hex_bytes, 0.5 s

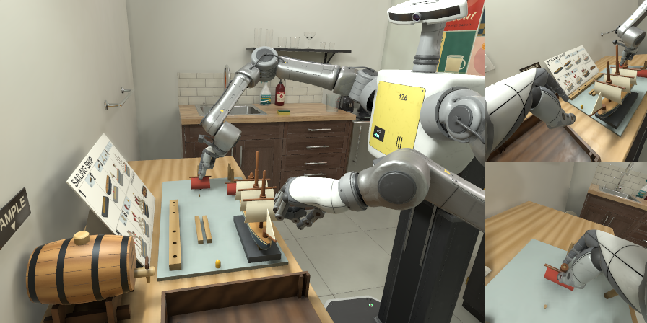R -155 461 1131, -36 93 -8, -22 0 98, 8, tips 16 32 134, 17 67 136, 7 47 73, -11 44 64. L 106 318 556, -21 88 42, 92 32 -22, 18, tips 15 -27 135, 17 -75 136, 7 -47 80, -11 -43 71. Base. Camera 536, 1 34 94, 100 -2 0

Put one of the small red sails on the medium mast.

912778535800800800FFF8008008008008008008018027D98008037F0800800800800800800D43800800800800800800800800800800800800800800800
